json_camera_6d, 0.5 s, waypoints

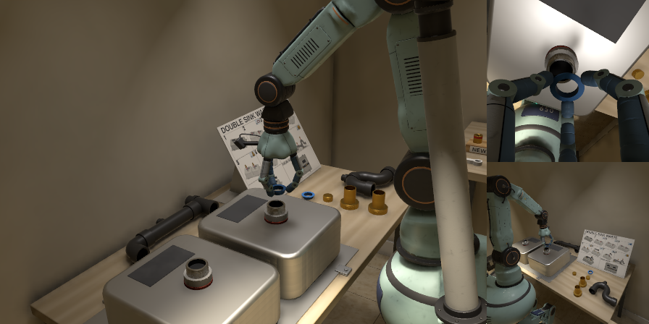R 86 61 1167, 6 91 40, 64 -34 69, 39, tips 0 -29 147, 24 13 146, -23 13 146. Base. Camera 725, -5 -92 -39
{"arm": {"position": [0.086, 0.061, 1.167], "rotation": [-0.765, -0.219, 0.606, 0.642, -0.339, 0.687], "gripper": 0.039, "thumb": [0.000, -0.029, 0.147], "index": [0.024, 0.013, 0.146], "middle": [-0.023, 0.013, 0.146]}, "base": [0.000, 0.000, 0.000]}

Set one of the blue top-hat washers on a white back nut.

{"arm": {"position": [0.082, 0.076, 1.164], "rotation": [-0.765, -0.216, 0.607, 0.642, -0.327, 0.693], "gripper": 0.024, "thumb": [0.000, -0.025, 0.145], "index": [0.020, 0.012, 0.145], "middle": [-0.020, 0.011, 0.145]}, "base": [0.000, 0.000, 0.000]}
